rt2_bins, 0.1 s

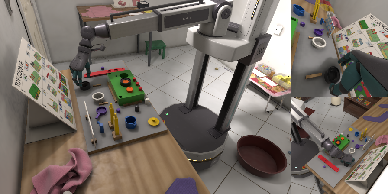R 806 -158 905, 0 0 -100, 83 56 0, 66, tips 15 7 122, 24 88 123, 6 88 123, -9 32 78, -18 32 70. Base. Camera 1079 712 1473, -49 -62 -61, -81 59 4

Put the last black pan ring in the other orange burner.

0 128 128 122 128 128 128 73 128 128 128 128 128 128 128 128 128 128 128 128 128 128 128 128 128 128
